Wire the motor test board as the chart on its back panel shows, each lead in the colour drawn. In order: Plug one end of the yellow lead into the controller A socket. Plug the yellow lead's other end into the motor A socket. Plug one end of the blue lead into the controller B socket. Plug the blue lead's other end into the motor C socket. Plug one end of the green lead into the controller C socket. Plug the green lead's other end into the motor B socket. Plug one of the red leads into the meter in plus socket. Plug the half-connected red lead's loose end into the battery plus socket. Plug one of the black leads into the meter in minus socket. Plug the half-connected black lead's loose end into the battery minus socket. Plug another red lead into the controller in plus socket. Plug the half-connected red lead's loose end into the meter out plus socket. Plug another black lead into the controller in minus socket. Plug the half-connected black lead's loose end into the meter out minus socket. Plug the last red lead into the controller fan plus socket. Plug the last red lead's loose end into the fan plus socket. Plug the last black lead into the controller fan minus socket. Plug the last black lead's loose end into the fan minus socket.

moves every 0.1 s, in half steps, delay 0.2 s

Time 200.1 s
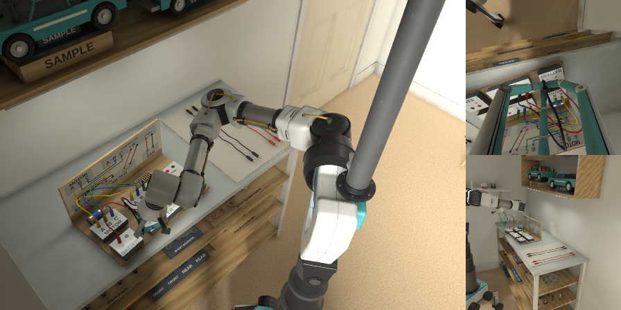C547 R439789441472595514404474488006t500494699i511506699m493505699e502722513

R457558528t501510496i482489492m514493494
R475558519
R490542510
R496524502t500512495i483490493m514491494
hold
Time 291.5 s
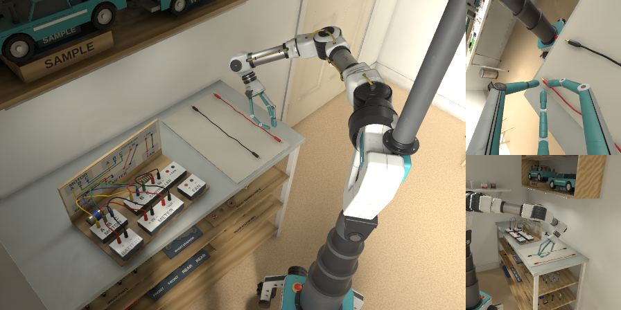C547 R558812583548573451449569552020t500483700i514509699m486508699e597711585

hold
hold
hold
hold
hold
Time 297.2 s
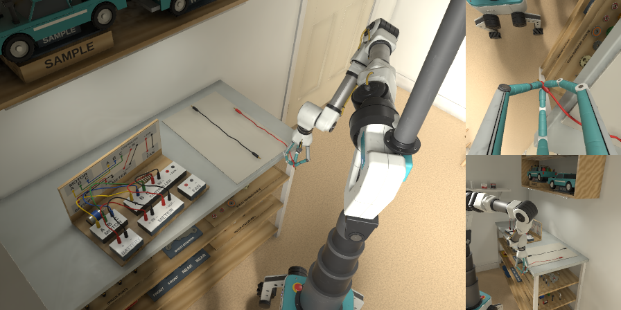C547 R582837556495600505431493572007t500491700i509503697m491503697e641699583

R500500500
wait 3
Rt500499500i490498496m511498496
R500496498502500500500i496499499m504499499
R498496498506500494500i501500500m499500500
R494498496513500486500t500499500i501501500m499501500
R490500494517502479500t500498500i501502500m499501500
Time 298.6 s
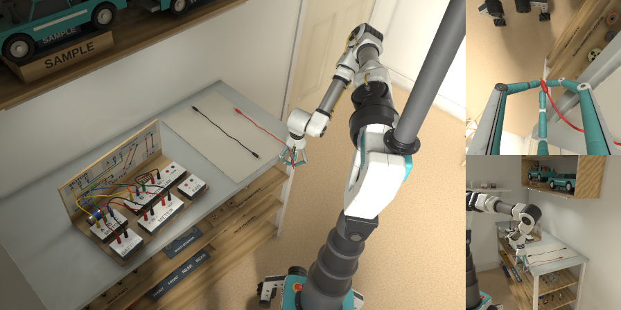C547 R582837557512598519430495572023t500482700i516507698m484508698e627707586

Ri500501501m500501501
Ri500501500
hold
R500498498
Rt500506500i496498500m504498500
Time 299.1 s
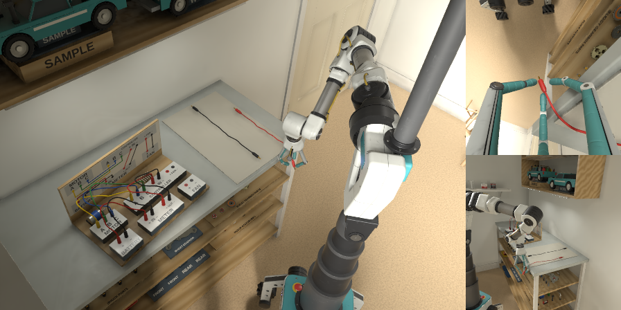C547 R581837557515597521430495571032t500477700i520511699m481511699e624708586

hold
R500498500t500506500i496498500m504498500
Rt500506500i496498500m504498500
Rt500506500i496498500m504498500
Rt500506500i496498500m504498500
Rt500506500i496498500m504498500
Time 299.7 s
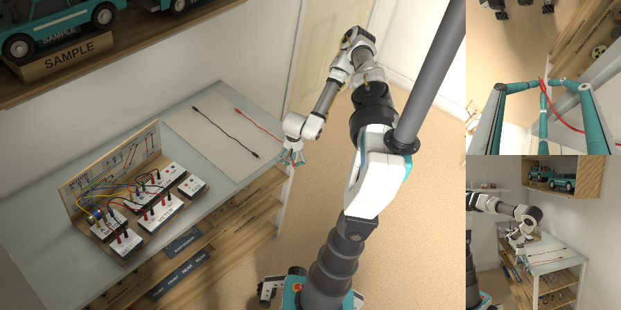C547 R581837557515597521430495571016t500488700i513508699m487508699e624708586

Rt500506500i496498500m504498500
Rt500501499i496497500m500499500
Rt500505498i494496498m506496498
Rt500510496i489493495m512493495
Rt500512495i487493493m516492493
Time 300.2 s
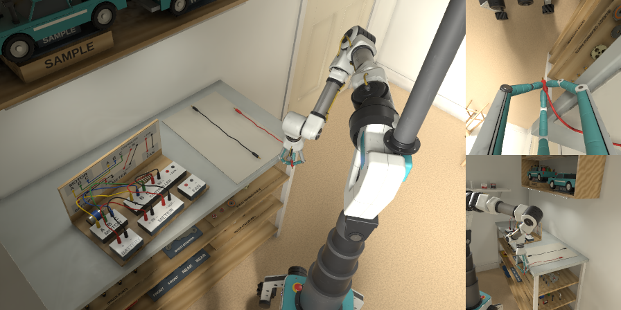C547 R581837557515597521430495571009t500492700i510506700m488506700e624708586

Rt500508497i489494495m512494495
hold
Ri488494495
Rm511495496
Rt500505498i491495497m508497497
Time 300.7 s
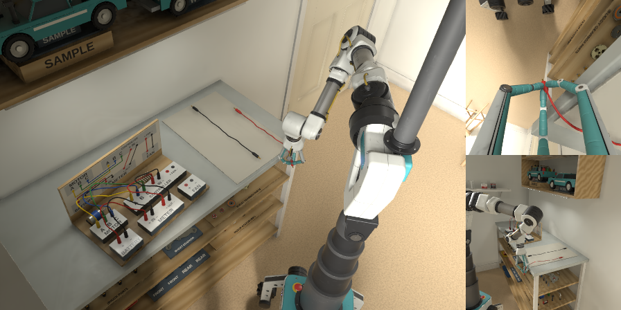C547 R581837557515597521430495571005t500495699i510506699m491505699e624708586

Rt500502499i497498499m503499499
Rt500499500i501500500m499500500
Rt500499500i501501500m499500500
Rt500498500i501501500m499501500
Rt500498500i502501500m498501500
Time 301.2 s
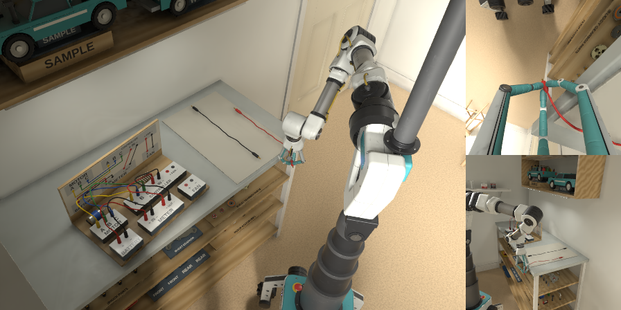C547 R581837557515597521430495571009t500493699i512506699m489506699e624708586

Rt500493500i505503500m495503500
Rt500489500i507504500m493504500
Ri504502500m496503500
Rt500494501i501500500
hold
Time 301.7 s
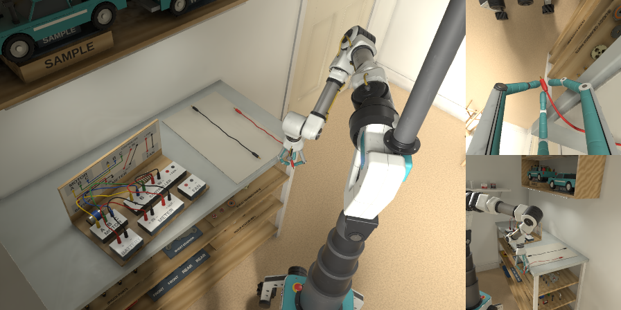C547 R581837557515597521430495571026t500482699i518510699m483510699e624708586

Ri499500500
R500498500
hold
hold
R500498498
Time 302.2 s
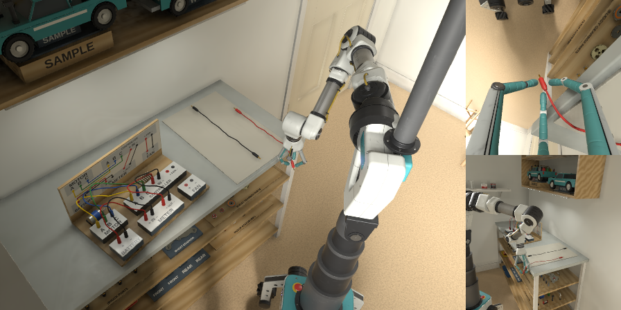C547 R581837557515597521430495571027t500480700i517510699m483510699e624708586

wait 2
Rt500506500i496498500m504498500
hold
Rt500506500i496498500
Rt500506500i496498500m504498500
Rt500506500i496498500
Rt500502500i500500501m504498500
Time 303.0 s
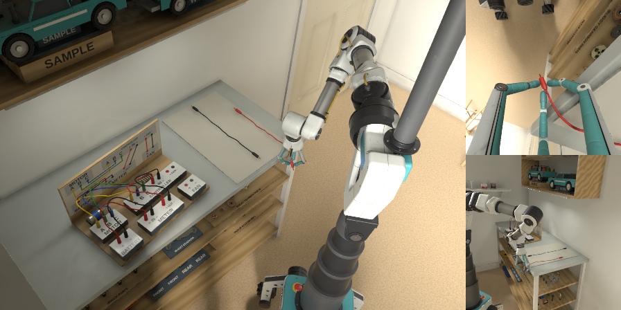C547 R581837557515597521430495571016t500487700i513507699m487508699e624708586

Rt500500499i501500499m504498500
Ri500499499m503498500
Rm503498500
Ri500499500m503498500
Rm503498500
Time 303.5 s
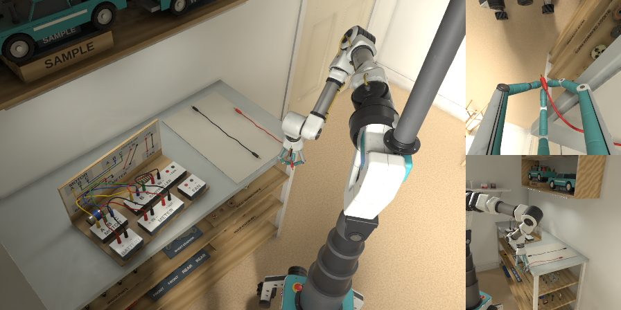C547 R581837557515597521430495571011t500489699i513508699m492505699e624708586

Rm504498500
Ri499499500m501500500
Rt500506498i492496497m506496497
Rt500509497i488493495m510494495
Rt500507497i490494496m508495496
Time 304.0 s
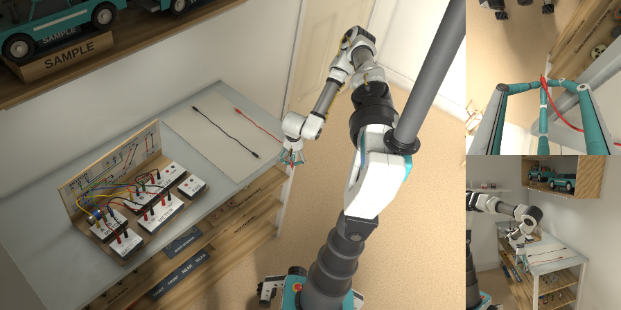C547 R581837557515597521430495571008t500489699i513507700m496503699e624708586

Rt500507497i490493496m508496496
Rt500504499i495497499m505497498
Rt500506498i494496498m506496497
Rt500500502i500500502m499500502
Rt500501502i499499502
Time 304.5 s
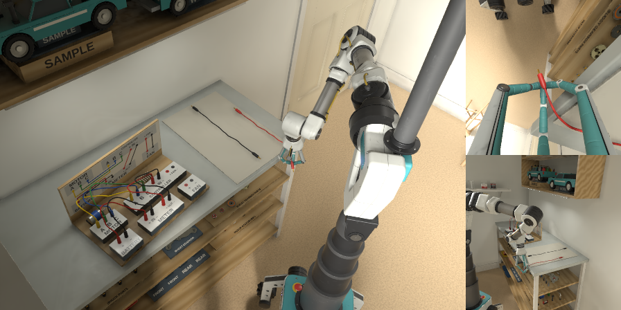C547 R581837557515597521430495571000t500492698i507505698m499501697e624708586

Rt500502501
Rt500506500i496497500
Ri495497500
Rt500503499i497498499m502498499
Rt500508497i490494496m509494496
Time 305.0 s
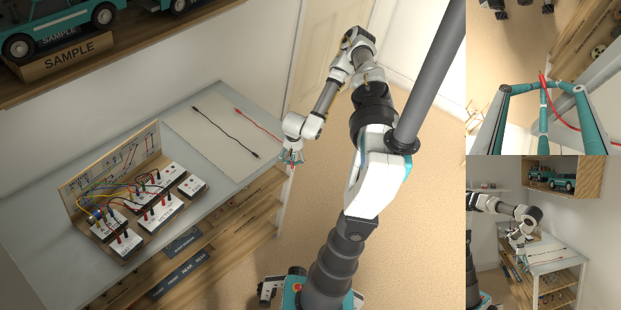C547 R581837557515597521430495571000t500494701i507504700m496503700e624708586

Rt500513495i484491493m515490493
Rt500516494i481490491m518488491
Rt500513495i484492493m515490493
Rt500508497i489495496m510493496
Rt500507497i491496496m509494496
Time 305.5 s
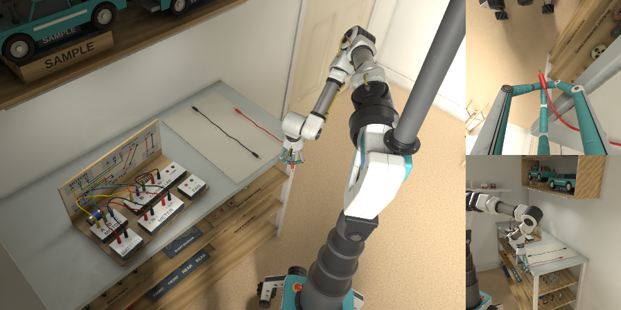C547 R581837557515597521430495571000t500495700i505502700m497503700e624708586

hold
Ri491495496
Ri490495496
Rt500508497m510493496
Ri489494496
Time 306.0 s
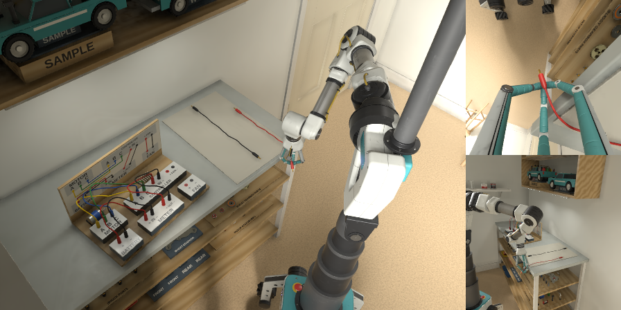C547 R581837557515597521430495571000t500495700i506503700m497503700e624708586

R502498496m510492495
Rt500509497i489494495m511492495
hold
Ri488494495
Rm512492495
Rt500510496m512492494
Ri487493494
Rt500507497i490495495m509493495
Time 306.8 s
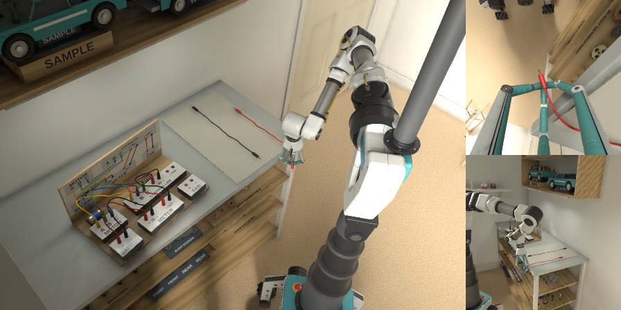C547 R581837557515597521430495571000t500495700i506503700m497503700e624709586

Rt500495499i501501498m497500498
Rt500484500i512508500m486507500
Rt500482500i515510500m483509500
Ri513508501m486508501
Rt500495500
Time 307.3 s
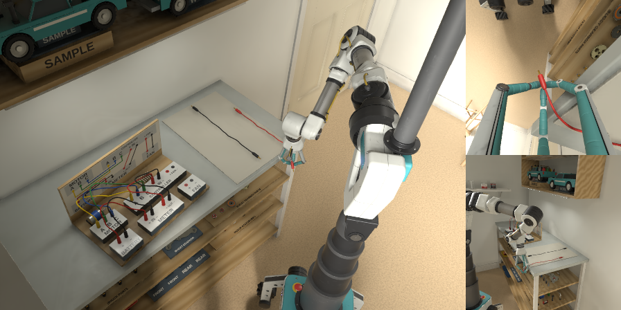C547 R581837557515597521430495571023t500481699i515509699m485509699e624709586

hold
hold
Ri502502500
hold
hold
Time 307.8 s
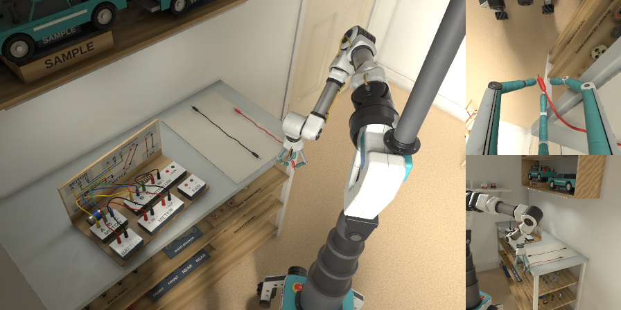C547 R581837557515597521430495571035t500476699i521511699m479512699e624709586

hold
hold
hold
hold
Ri501502501
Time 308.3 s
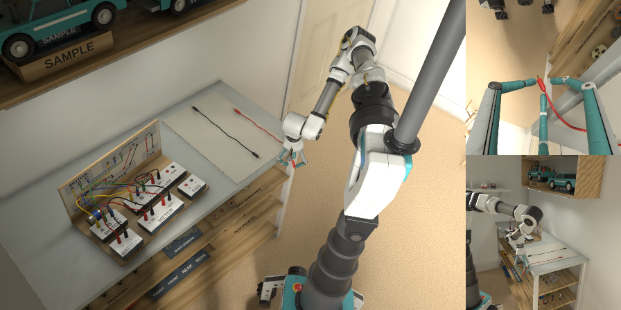C547 R581837557514597521430495571036t500476699i522512700m479512699e624708586

hold
hold
Ri500502500
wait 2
R502498500496500504500i499502500
R504496500492498508500
R506496500487496514500
R508496500483494515500
R508496500483494517500
R510496500481494517500i500499499
R510496500481494517500i500498500
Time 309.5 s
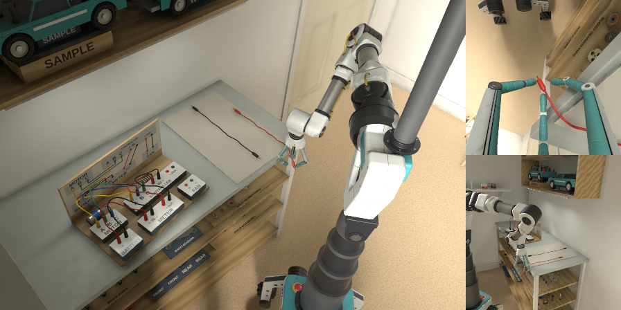C547 R581837557507599514428495570036t500476699i521514700m479512699e633704585

R508496500481494517500
R508498500483492519500
R506498500483492519500
R506498500485494515500
R506498500488496512500
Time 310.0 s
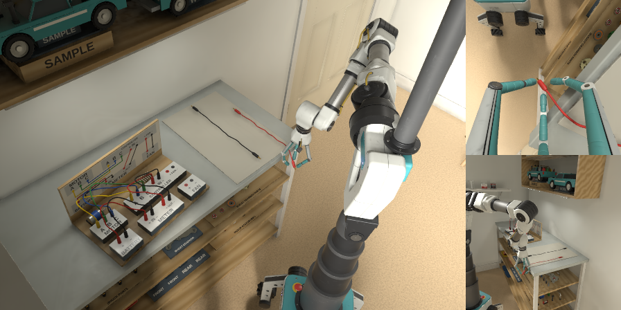C547 R582837557492600500425494566035t500476699i521512700m479512699e643697583

R504498500492498508500
hold
hold
hold
hold
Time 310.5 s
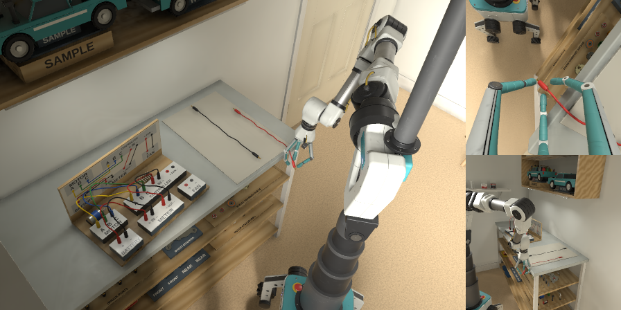C547 R582837557486599494425493565035t500476699i521512700m479512699e647694581

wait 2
R496498494508500490500t500504500i495497500m504498500
R492498492519500481500
R488496488525500473500t500505500i495497500m504498500
R488496490529500471500t500504500i495497500m504497500
R490496490529500471500t500504500i495497500m504497500
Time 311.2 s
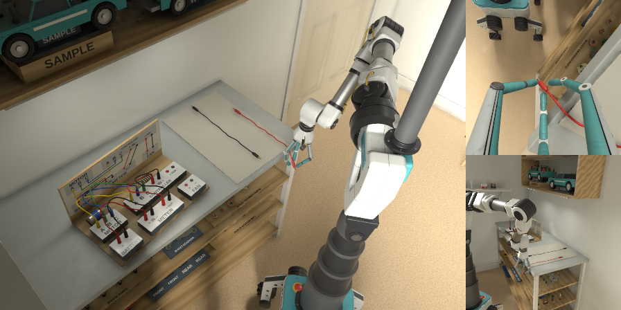C547 R582837556495600502424495565026t500480699i516509700m483510699e641698583

R492498492527500473500t500504500i495497500m504497500
R494498494519500481500t500504500i495497500m504498500
Rt500504500i495497500m504498500
Rt500504500i495497500m504498500
Rt500505500i499499499m501500500
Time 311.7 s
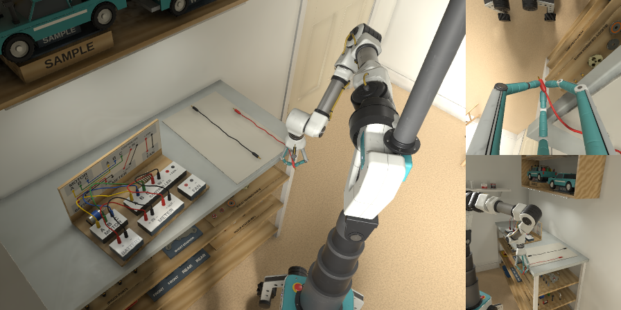C547 R581837556511598518423497564012t500486699i509505700m488506700e628707586

Rt500504499i493496497m506497498
Rt500508497i487492494m513493495
Rt500511495i481489492m518489492
Ri482490492m517490492
Ri483491492m517491493
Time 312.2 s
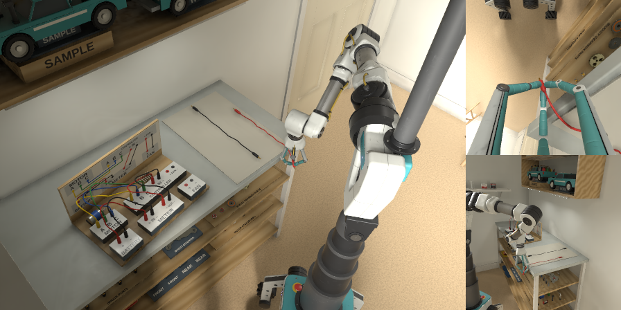C547 R581837556512598518423497564007t500489699i507504700m490505699e627707586

Ri483492492
hold
R502492496498500498500
R504482494494502492500
R504464494489504486500
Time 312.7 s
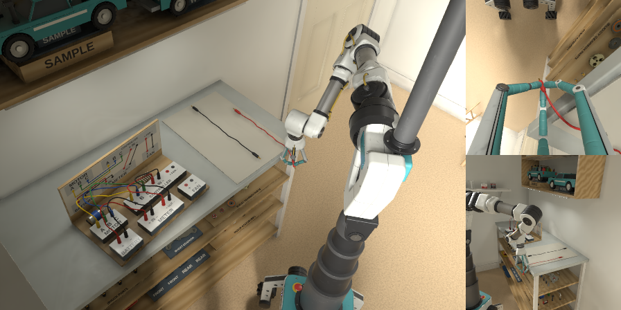C547 R581837556512598518423498564006t500489699i507503699m490505699e628707586

R504444492485506479500
R500420496481504479500
R494402504479502481500
R481390517478496489500
R469386535484488501500e563472486
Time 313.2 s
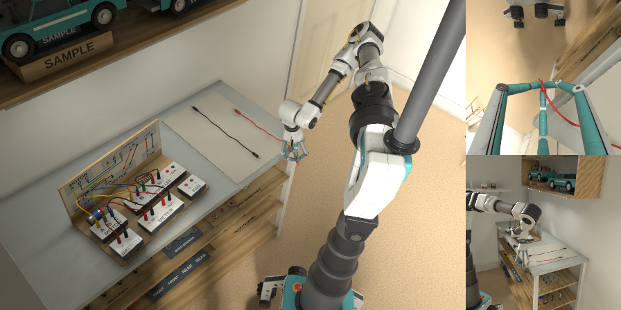C547 R582824555524597506426514566006t500489699i507503699m490505699e632702586

R458384546490482512500e569478481
R454384550495478518500
R452386552499476520500i483493493m517493493
R450386552503476520500
R450388552507476520500
